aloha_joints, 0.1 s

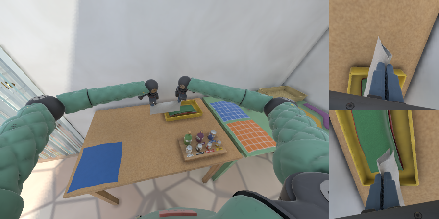R joints 66 52 -73 105 61 -80 -38, 824 -288 193, 30 0 -95, -95 0 -30, 2. L joints 79 21 -91 95 -117 81 -15, 826 -67 191, 29 0 -96, 96 -1 29, 2. Torso joints 788. Base. Head -12 42. Camera 148 -21 753, 72 -15 -68, -21 -98 0
[1.386, 0.370, -1.594, 1.650, -2.050, 1.412, -0.253, 0.02, 1.144, 0.907, -1.272, 1.829, 1.065, -1.394, -0.670, 0.02, 0.788, 0.000, 0.000, 0.000, -0.210, 0.734]

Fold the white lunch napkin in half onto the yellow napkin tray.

[1.390, 0.293, -1.599, 1.560, -2.096, 1.388, -0.254, 0.02, 1.139, 0.932, -1.257, 1.772, 1.047, -1.330, -0.738, 0.00, 0.788, 0.000, 0.000, -0.001, -0.210, 0.734]
